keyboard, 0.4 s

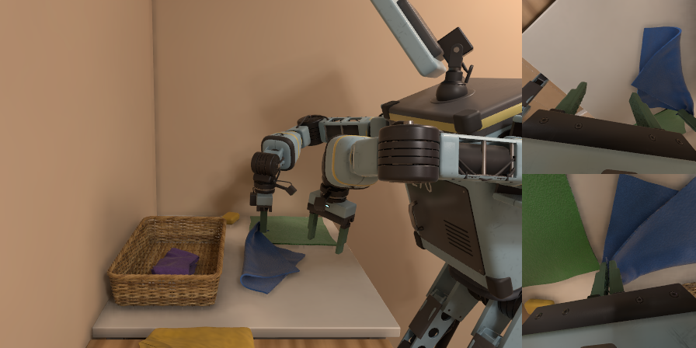R 22 467 1280, 0 100 2, 0 2 -100, 4. L 176 403 1020, -7 99 12, -72 -14 68, 77. Base. Camera 1337, 1 22 97, 100 -3 0

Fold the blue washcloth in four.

R> a4 r1 w7 k3 l3 x4 L> a12 f20 w67 k2 e31 j9 x15
